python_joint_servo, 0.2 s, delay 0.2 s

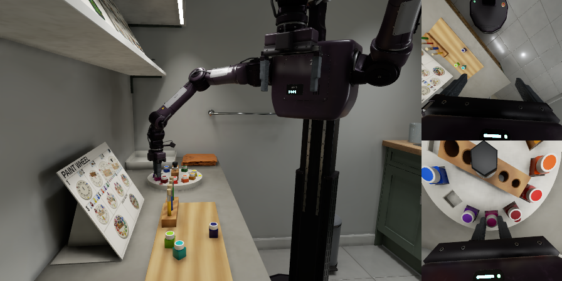R joints 73 85 -124 64 -42 19 92, 271 -675 57, 0 0 -100, 25 97 0, 25. L joints 141 16 -122 90 -75 48 157, 490 82 486, 0 0 -100, 0 100 0, 110. Torso joints 857. Base. Camera 1091 334 470, -77 -62 -18, -63 78 1
right.servo_j([1.271, 1.486, -2.161, 1.110, -0.724, 0.329, 1.608])
right.gripper.move(0.025)
left.servo_j([2.459, 0.274, -2.138, 1.576, -1.317, 0.840, 2.732])
left.gripper.move(0.110)
torso.move(0.857)
base.move(0.000, 0.000, 0.000)

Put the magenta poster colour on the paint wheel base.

right.servo_j([1.270, 1.485, -2.162, 1.109, -0.723, 0.332, 1.608])
right.gripper.move(0.040)
